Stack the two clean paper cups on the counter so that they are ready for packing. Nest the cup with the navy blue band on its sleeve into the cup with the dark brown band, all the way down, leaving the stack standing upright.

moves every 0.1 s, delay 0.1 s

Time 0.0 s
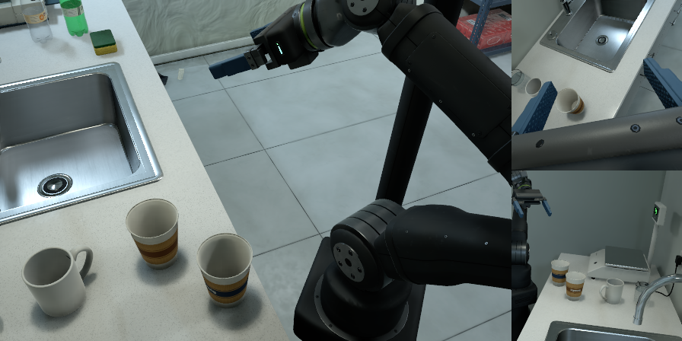C544 R492593414424552540548502588110

hold
R499502497500498499500
R499506492500496497500
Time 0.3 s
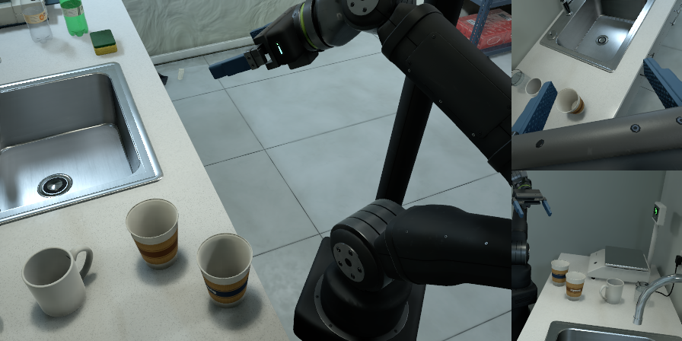C544 R492593413424552540547502588110

R498513485500493495500
R497518478500490492500
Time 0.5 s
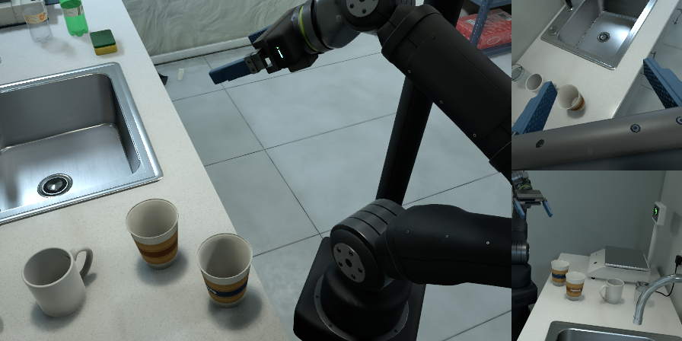C544 R491597409425556535542500591110

R495522473499487491500
R495525470499485490500
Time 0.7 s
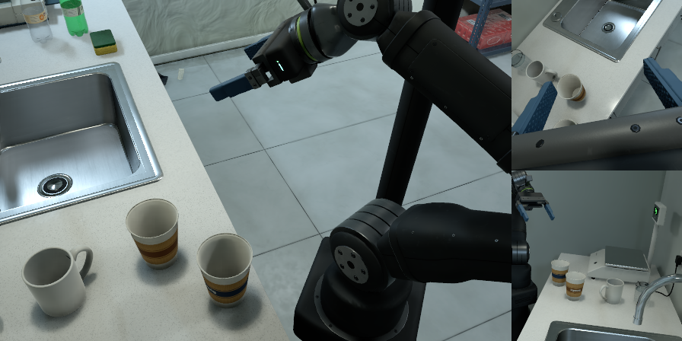C544 R490601403426561527532498595110

R495528468499485489500
R496528468500485489500
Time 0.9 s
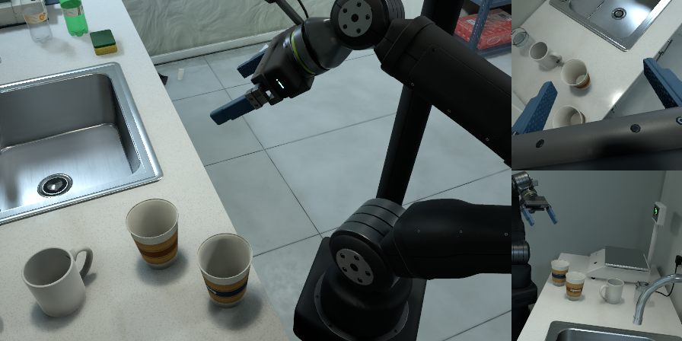C544 R489607397428567519522496598110

R496530469500485489500
R496532469499485489500
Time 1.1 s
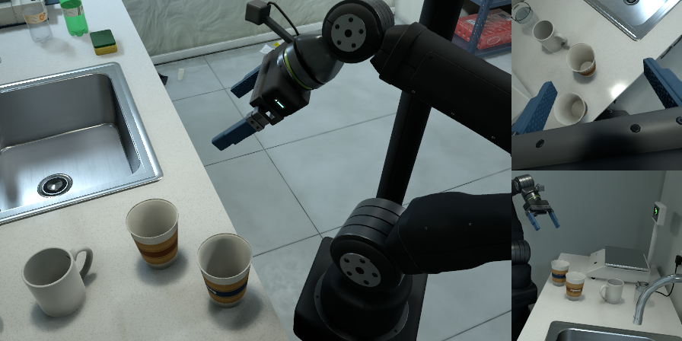C544 R488614390432572511511494599110

R496534469499485489500
R497535470499485489500
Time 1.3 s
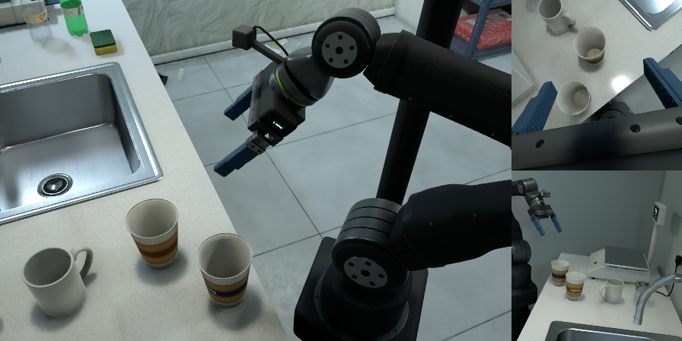C544 R487619386436576506502494600110

R497537471499485489500
R497539472499485489500
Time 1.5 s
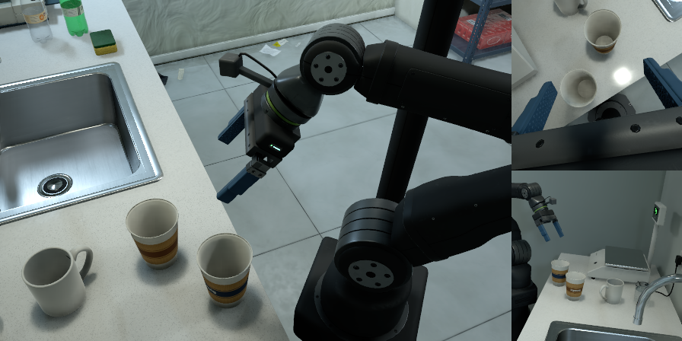C544 R487627380442581499491495599110

R498539474499485490500
R498540475499486490500
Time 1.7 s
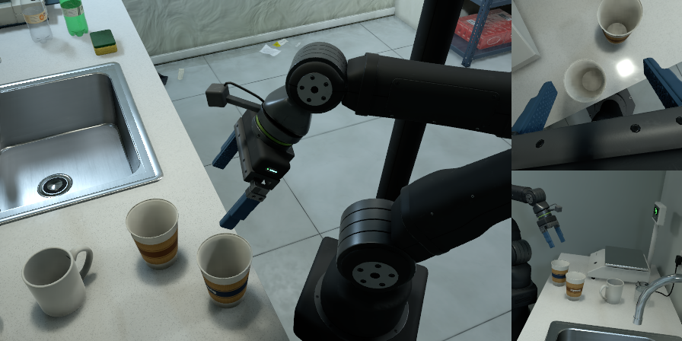C544 R486637373450586491478497597110

R499534481499488492500
R499527486499491494500
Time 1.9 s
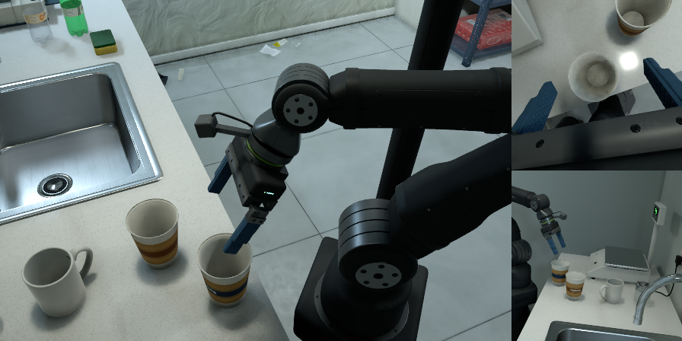C544 R486643370455589488471499596110

R500516492500495497500
R500507497
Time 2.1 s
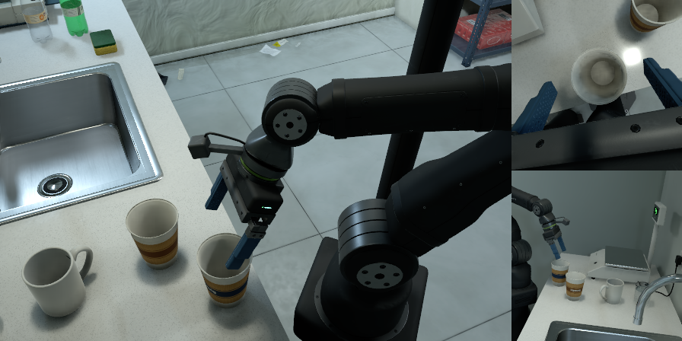C544 R486647368458590486467500594110

hold
hold
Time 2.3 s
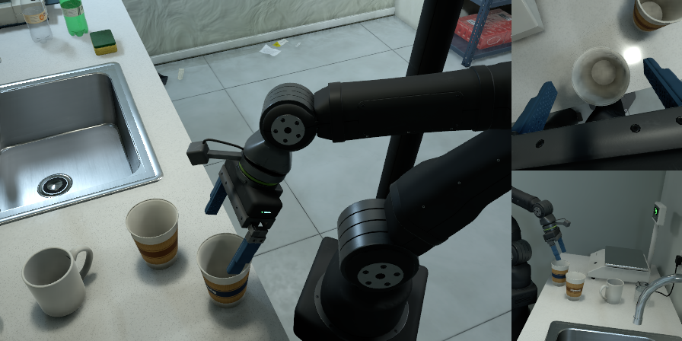C544 R486647368458590486467500594110

R500501500
R499508500
R499516500
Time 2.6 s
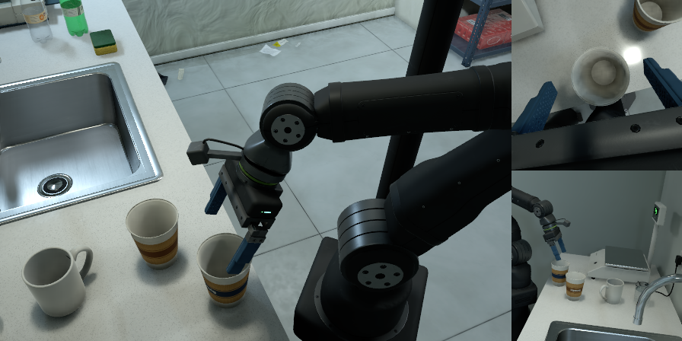C544 R486647368458590486467500594110

R499522499
R499525499499500500487
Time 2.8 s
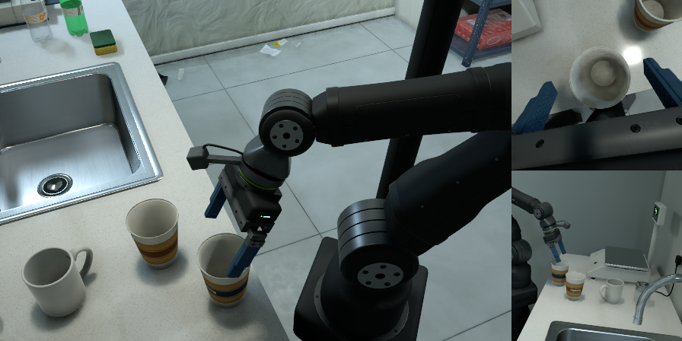C544 R486653368458590486467500594110

R499522500
R500517500
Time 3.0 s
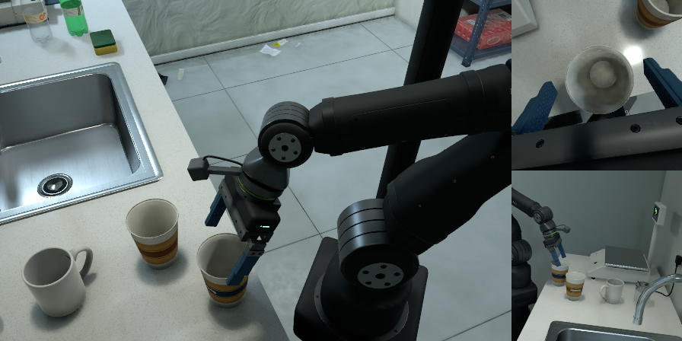C544 R485657367458590485467500594109

R500509500
hold
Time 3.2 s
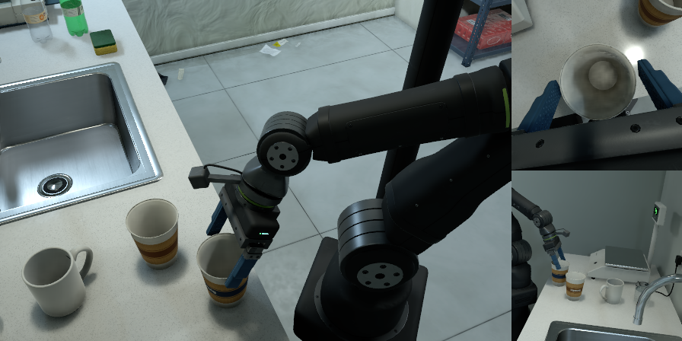C544 R485660367458590485467500594097

hold
hold
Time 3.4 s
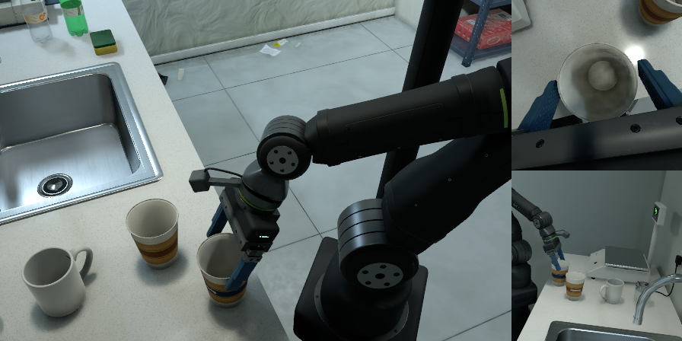C544 R485660368458590485467500594097

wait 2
R500500500501500500497
hold
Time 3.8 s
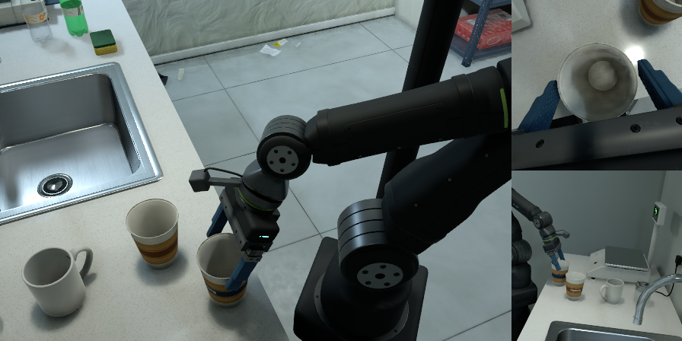C544 R485660368458590485467500594097

hold
hold
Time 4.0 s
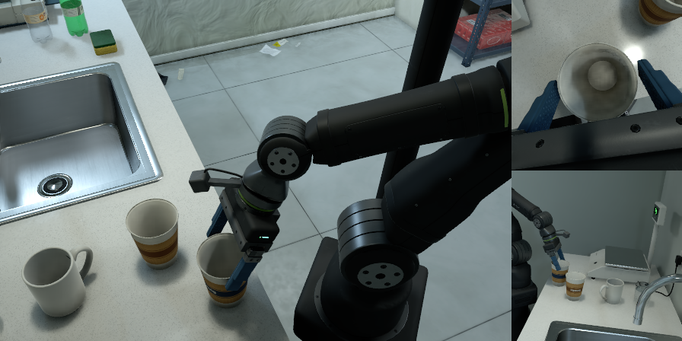C544 R485660367458590486467500594094

R500500500499500500497
hold
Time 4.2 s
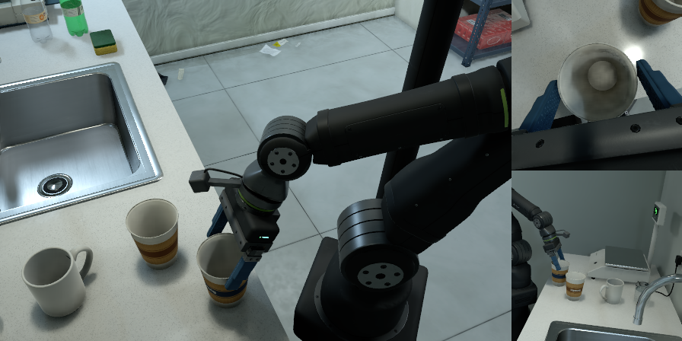C544 R485660368458590486467500594091

R500500500500500500497
hold
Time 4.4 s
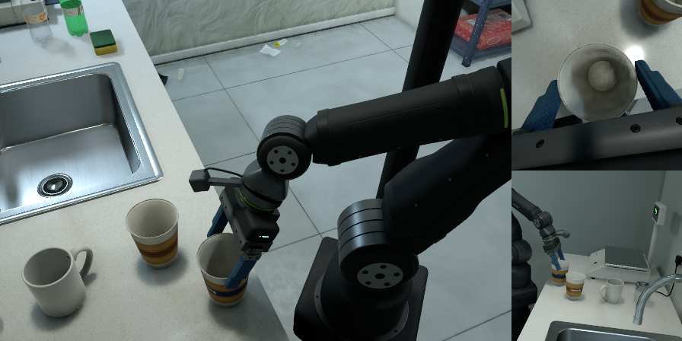C544 R485660368458590485467500594088

R500500500500500500497
hold
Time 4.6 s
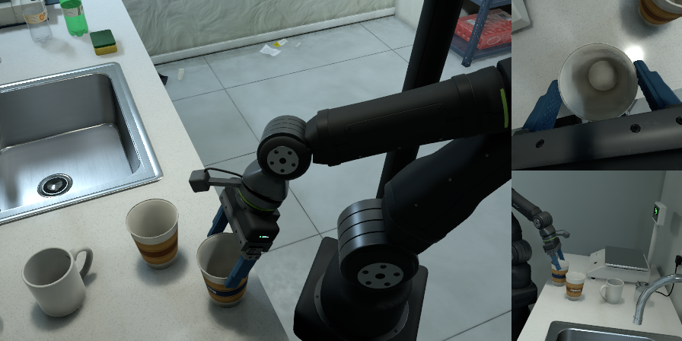C544 R485660368458590485467500594088

R500496500
R500489500500500500497
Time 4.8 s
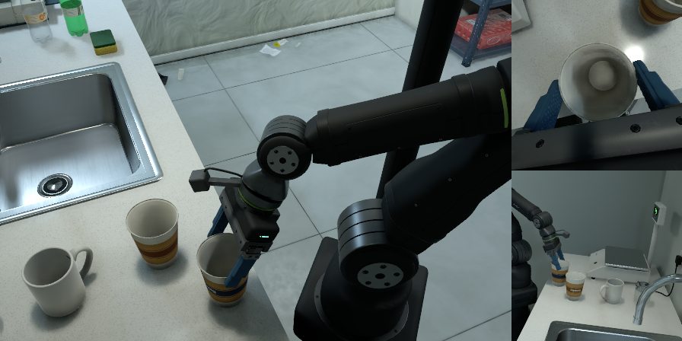C544 R485660368458590485467500594086

R500477500
R500466500
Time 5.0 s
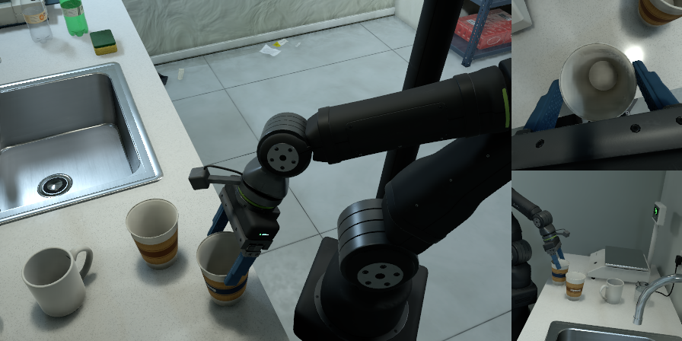C544 R485657368458590485467500594085

R500456500500502500497
R499449501500506500500
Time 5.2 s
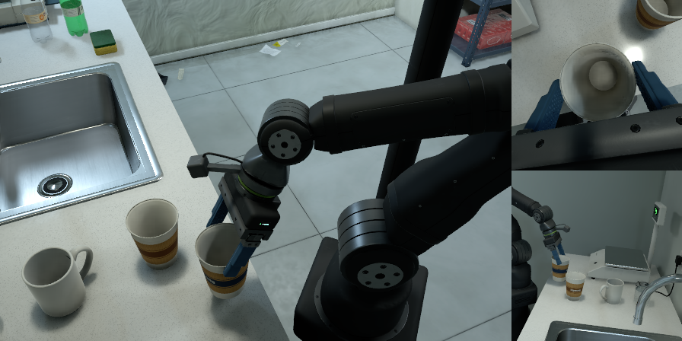C544 R485649368458590485467500594084

R494447504500509500500
R484452510500511500497
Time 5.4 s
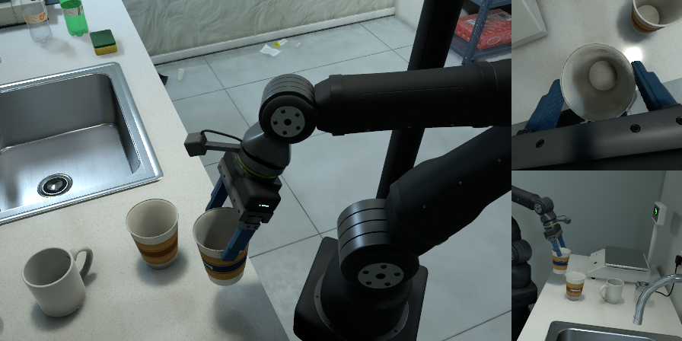C544 R485637368457589488472500596083

R474465516500511499500
R467481521500509499500
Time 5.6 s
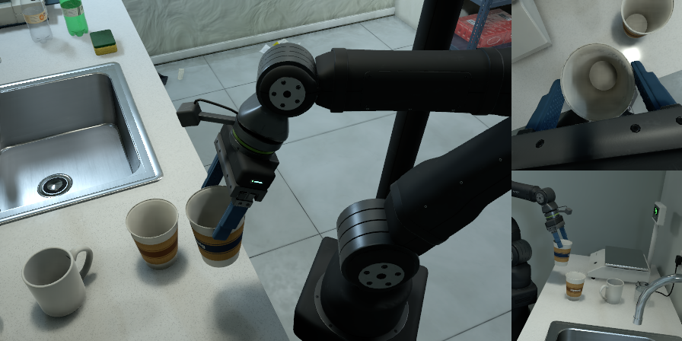C544 R479627371457590492482500598082

R468494520500507500497
R475499515500505501500
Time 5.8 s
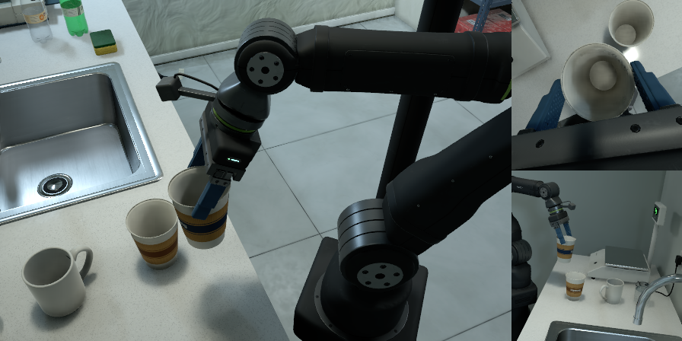C544 R473625376457590494487501599081

R485500510
R494501505500501500497
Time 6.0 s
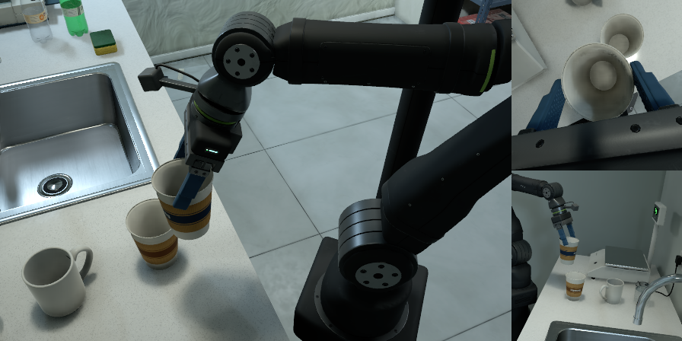C544 R469625378456590495489501599080

R499500501
hold
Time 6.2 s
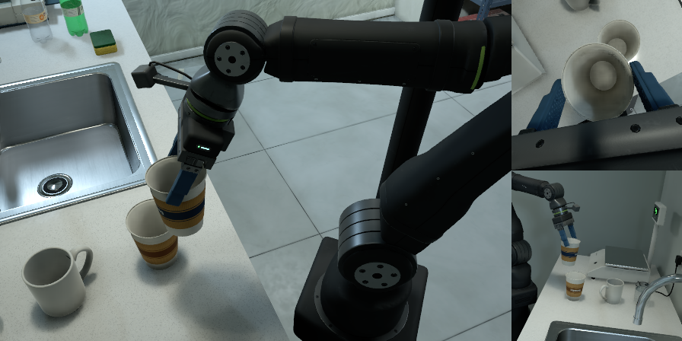C544 R469625379456590495490501599079

hold
R492500504501500500497
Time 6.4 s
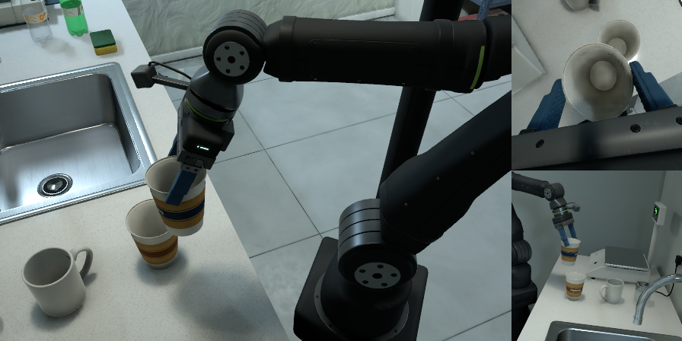C544 R469625379456590495490500599078

R483500510
R471502517500500500500
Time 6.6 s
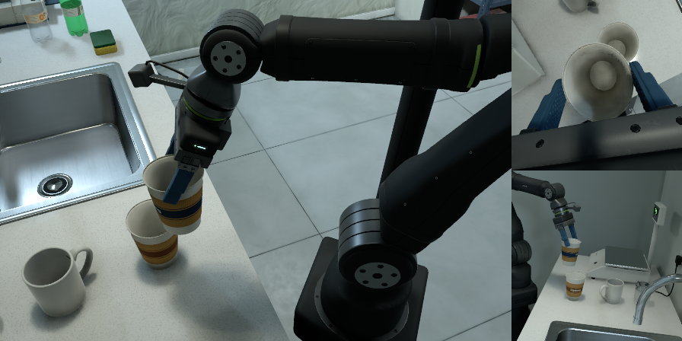C544 R464625381456590496490500599078

R466506521
R471517517
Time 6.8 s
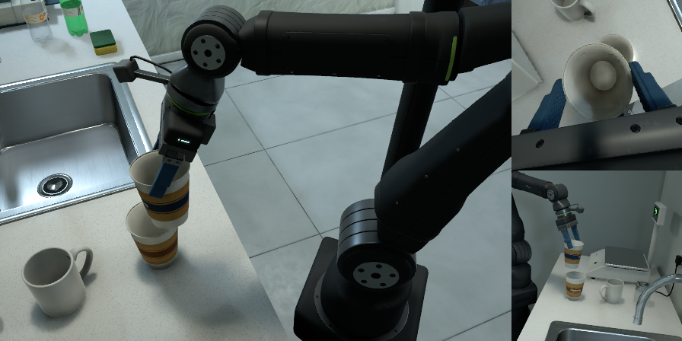C544 R458626385457590495490500599077

R483528510
R492536505500500501497
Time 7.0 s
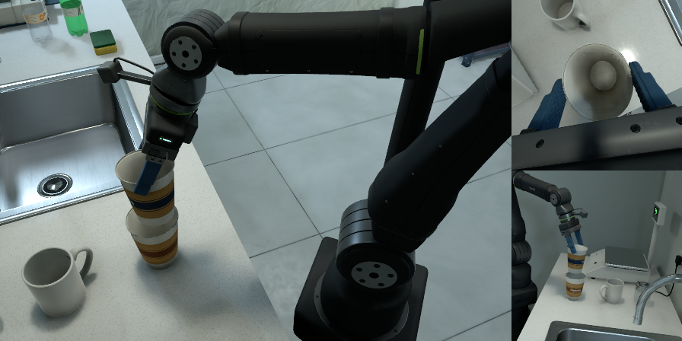C544 R454634387456590495490500599077

R498538502
R500535500
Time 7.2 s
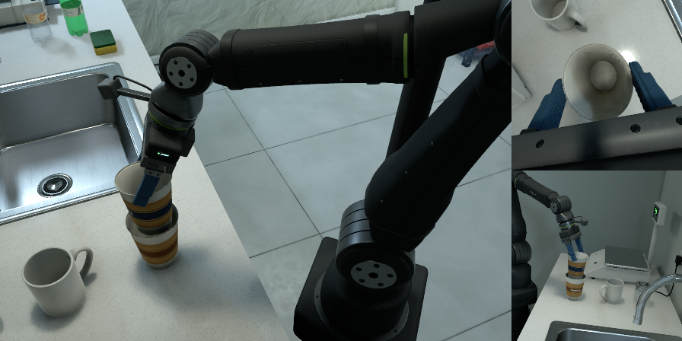C544 R454639388456590495490500599077

R501532500
R500525500
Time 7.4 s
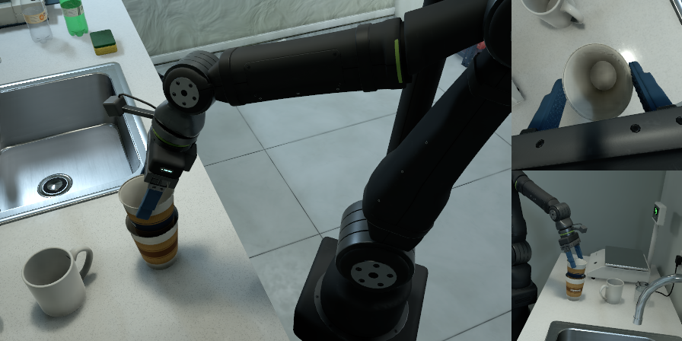C544 R454648388456590495490500599077

R500519500
R500513500
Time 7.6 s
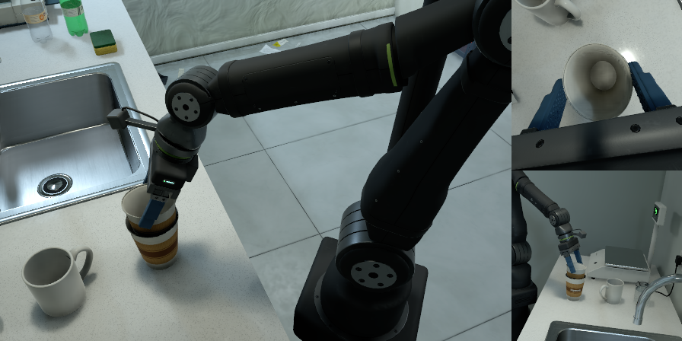C544 R454650388456590495490500599076

R501510500
R501506500
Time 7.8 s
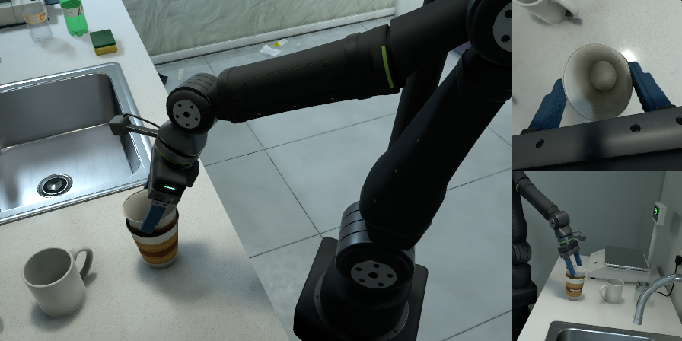C544 R454653388456590495490500599076

hold
hold
